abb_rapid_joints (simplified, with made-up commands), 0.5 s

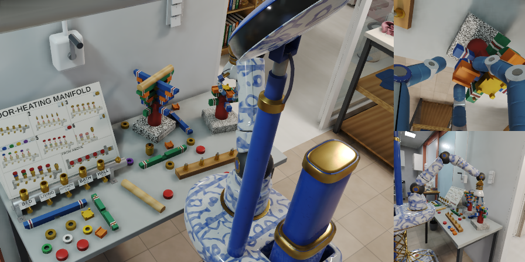R joints 26 33 -14 87 8 60 -23, 472 -304 937, 0 -2 -100, 95 -32 1, 40, tips 0 -28 147, 24 14 146, -24 14 146. Torso joints 490. Base. Camera -528 791 1964, 56 -52 -64, -62 -78 9
MoveAbsJ [26.5,32.8,-13.7,87.3,7.7,60.3,-23.2], v10, fine, tool0;
g_MoveTo 40.3;
Set_thumb [0.0,-28.2,146.6];
Set_index [24.3,14.1,146.3];
Set_middle [-24.4,14.2,146.4];
Set_torso [489.6];
Set_base [0.0,0.0,0.0];

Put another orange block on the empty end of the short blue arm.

MoveAbsJ [19.5,23.3,-14.3,97.6,5.4,59.6,-14.4], v150, fine, tool0;
g_MoveTo 42.1;
Set_thumb [0.0,-29.2,146.6];
Set_index [25.3,14.2,146.3];
Set_middle [-25.4,14.3,146.4];
